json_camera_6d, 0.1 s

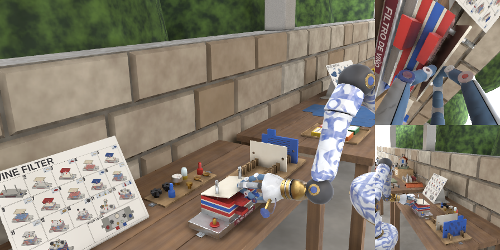R 177 198 1152, -74 7 67, -22 -97 -14, 0, tips 0 -10 147, 5 5 146, -6 5 145. Base. Camera 630, -5 -96 -28
{"arm": {"position": [0.177, 0.198, 1.152], "rotation": [-0.639, 0.251, -0.727, -0.220, -0.965, -0.141], "gripper": 0.000, "thumb": [0.000, -0.010, 0.147], "index": [0.005, 0.005, 0.146], "middle": [-0.006, 0.005, 0.145]}, "base": [0.000, 0.000, 0.000]}

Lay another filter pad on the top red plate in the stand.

{"arm": {"position": [0.177, 0.197, 1.152], "rotation": [-0.639, 0.251, -0.727, -0.220, -0.965, -0.140], "gripper": 0.000, "thumb": [0.001, 0.005, 0.138], "index": [-0.005, -0.005, 0.138], "middle": [0.004, -0.004, 0.138]}, "base": [0.000, 0.000, 0.000]}
